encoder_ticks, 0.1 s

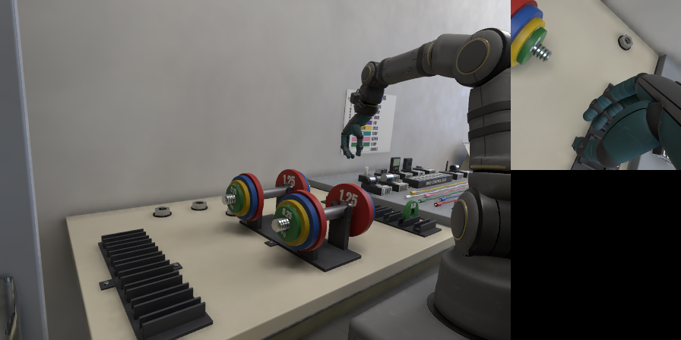R joints 52 10 31 85 -1 69 -11, 447 -159 209, -32 8 -94, 92 -19 -33, 19, tips 13 25 103, 20 56 105, 5 56 105. Torso joints 452. Base. Camera -78 557 301, 80 -57 -18, -57 -82 4
2644,2160,2397,3016,2034,2837,1925,19,13,25,103,20,56,105,5,56,105,452,0,0,2048

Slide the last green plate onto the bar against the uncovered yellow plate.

2745,2036,2333,3148,2131,2757,1673,12,14,32,101,20,51,104,5,52,104,452,0,0,2048
